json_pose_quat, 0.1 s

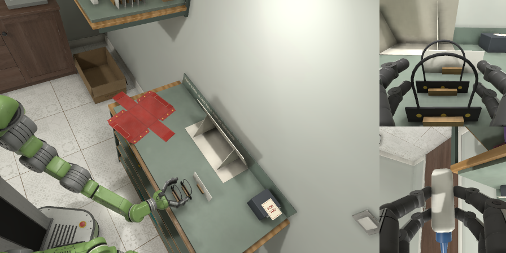R 641 -181 950, 84 -19 -52, 19 98 -5, 25, tips 19 -20 146, 18 21 146, -18 21 146, -18 -19 146. L 734 198 888, 82 56 -8, 56 -83 0, 96, tips 18 56 147, 18 -55 147, -18 -56 147, -18 56 146. Base. Camera 620 -268 2108, 9 58 -81, 99 5 15
{"right": {"position": [0.641, -0.181, 0.950], "rotation": [0.488, 0.071, 0.867, -0.067], "gripper": 0.025, "thumb": [0.019, -0.020, 0.146], "index": [0.018, 0.021, 0.146], "middle": [-0.018, 0.021, 0.146], "ring": [-0.018, -0.019, 0.146]}, "left": {"position": [0.734, 0.198, 0.888], "rotation": [0.202, -0.702, -0.216, -0.647], "gripper": 0.096, "thumb": [0.018, 0.056, 0.147], "index": [0.018, -0.055, 0.147], "middle": [-0.018, -0.056, 0.147], "ring": [-0.018, 0.056, 0.146]}, "base": [0.000, 0.000, 0.000]}

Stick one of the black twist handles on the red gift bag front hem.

{"right": {"gripper": 0.010, "thumb": [0.019, -0.007, 0.141], "index": [0.018, 0.000, 0.138], "middle": [-0.018, 0.001, 0.139], "ring": [-0.018, 0.001, 0.139]}, "left": {"position": [0.744, 0.203, 0.887], "rotation": [0.200, -0.704, -0.215, -0.647], "thumb": [0.018, 0.056, 0.146], "index": [0.018, -0.056, 0.146], "middle": [-0.018, -0.056, 0.146]}}
